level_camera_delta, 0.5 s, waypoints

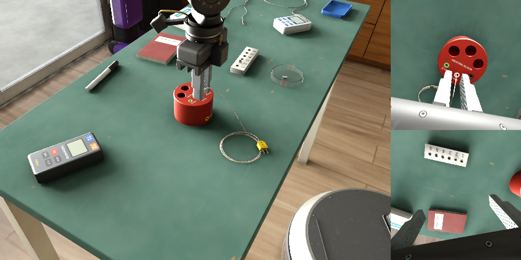R 52 325 801, 0 100 0, -2 0 -100, 110. L 20 417 573, 0 100 0, 50 -1 87, 16. Camera 493, 1 68 74, 100 -2 0

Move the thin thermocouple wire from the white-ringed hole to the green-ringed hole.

R500500500 L500499500500500500491
